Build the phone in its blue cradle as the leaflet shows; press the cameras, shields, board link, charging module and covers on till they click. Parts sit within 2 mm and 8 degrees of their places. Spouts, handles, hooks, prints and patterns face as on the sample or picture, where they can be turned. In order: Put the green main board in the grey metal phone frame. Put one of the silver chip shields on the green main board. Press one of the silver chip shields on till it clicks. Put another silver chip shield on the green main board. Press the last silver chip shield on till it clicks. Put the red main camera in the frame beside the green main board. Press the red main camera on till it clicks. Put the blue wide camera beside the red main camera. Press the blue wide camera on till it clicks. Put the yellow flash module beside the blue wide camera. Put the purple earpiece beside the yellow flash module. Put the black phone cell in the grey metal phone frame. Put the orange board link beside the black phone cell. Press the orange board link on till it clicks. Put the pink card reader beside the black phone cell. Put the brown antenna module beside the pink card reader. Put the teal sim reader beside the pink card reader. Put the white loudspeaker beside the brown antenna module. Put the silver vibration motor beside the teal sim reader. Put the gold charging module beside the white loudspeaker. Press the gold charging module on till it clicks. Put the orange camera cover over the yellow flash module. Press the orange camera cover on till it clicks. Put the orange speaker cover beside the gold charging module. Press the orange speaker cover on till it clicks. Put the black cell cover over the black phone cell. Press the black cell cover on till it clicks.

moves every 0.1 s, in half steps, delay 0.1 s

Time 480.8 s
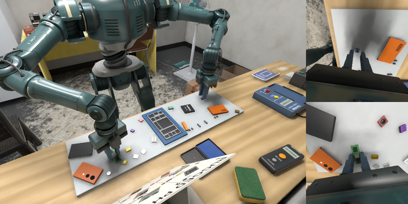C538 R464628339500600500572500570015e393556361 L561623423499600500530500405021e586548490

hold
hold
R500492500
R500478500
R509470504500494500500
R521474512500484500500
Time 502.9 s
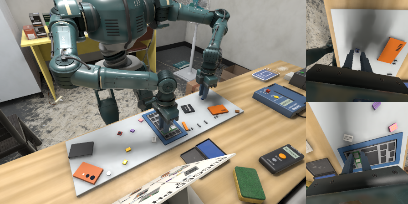C538 R506622366500600500456500590024e432556362 L561623423499600500530500405021e586547490

R421486498500536500500
R414492499500540500500
R415496501502540501500
R416500500502540501500
R414502499500540500500
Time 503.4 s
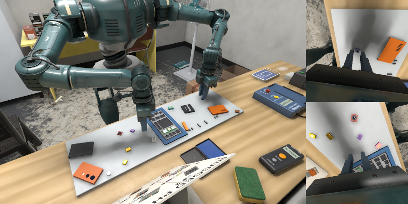C538 R487619366500600500486500599024e415555359 L561623423499600500530500405021e586547490

R414506499500540500500
R418512501502538501500e422494509
R432518499502532501500
R452520499500522500500
R475514501499512502500
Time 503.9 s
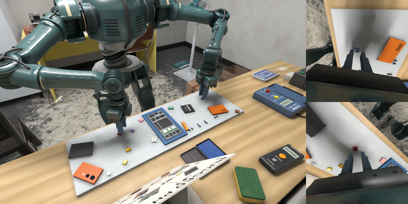C538 R466623365500600500520500598024e392555361 L561623423499600500530500405021e586547490

hold
R500500500
hold
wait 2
R500510500
R500518500
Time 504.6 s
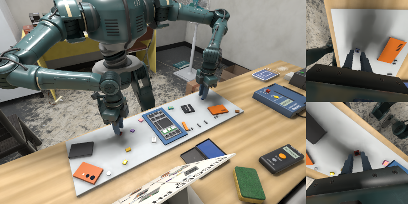C538 R465623365500600500522500597024e391555361 L561623423499600500530500405021e586547490

R500522500
R501520498
R500514500
hold
hold
